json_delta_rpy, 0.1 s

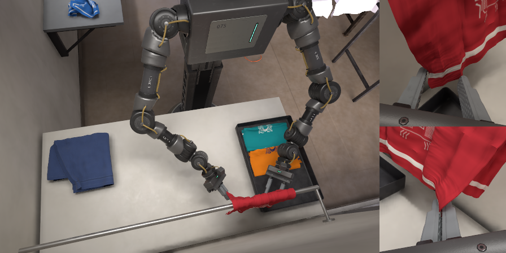R 668 -95 955, 82 46 -34, 57 -68 46, 2. L 703 110 956, 77 -52 -35, -63 -63 -45, 44. Base. Camera 767 -373 2089, -38 15 -91, 23 97 7

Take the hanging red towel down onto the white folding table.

{"right": {"grip": 0.03}, "left": {"position": {"x": 1.3, "y": -1.1, "z": -1.1}}}
